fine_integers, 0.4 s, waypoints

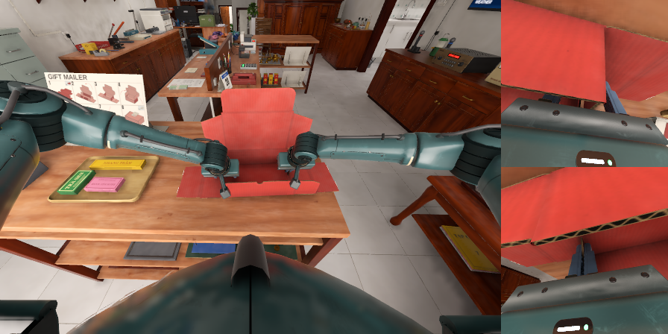R 547 -143 26, 47 1 -88, -3 100 0, 2. L 520 93 23, 49 1 -87, -3 100 0, 61. Base. Head 0 46. Camera 108 0 483, 70 0 -71, 0 -100 0
54681,-14331,2562,-402,26531,104,220,51953,9350,2329,-423,26252,86,6142,0,0,0,0,7954

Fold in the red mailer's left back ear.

54689,-14343,1571,-487,26703,138,0,51904,9445,1729,-423,26165,84,5542,-1,-2,2,0,7941
